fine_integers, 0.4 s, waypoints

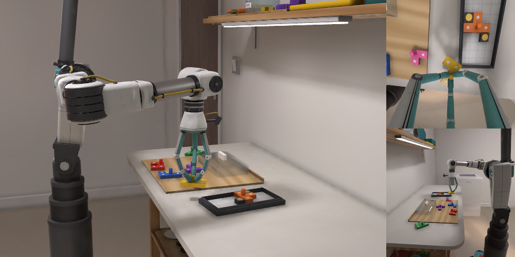R 413 -391 75, -2 0 -100, -25 -97 1, 7, tips 0 -9 199, 10 6 199, -8 5 199. Camera 202 -1790 506, 15 97 -19, 99 -15 -1
41311,-39062,7477,31134,-3928,-273,744,0,-945,19859,955,599,19900,-829,493,19889

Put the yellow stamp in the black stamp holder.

45671,-46159,6997,27136,-15408,-120,0,0,302,19387,-732,-370,19159,821,-359,19189
